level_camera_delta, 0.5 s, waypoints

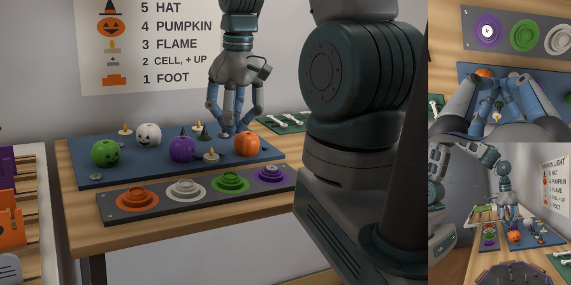R 51 288 796, 0 100 0, -96 0 27, 6, tips 0 -13 156, 12 0 156, 0 12 156, -12 0 156. Camera 377, 2 38 92, 100 -4 0

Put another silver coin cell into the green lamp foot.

R497500392499500500494t500511494i481500488m500481488r519500488
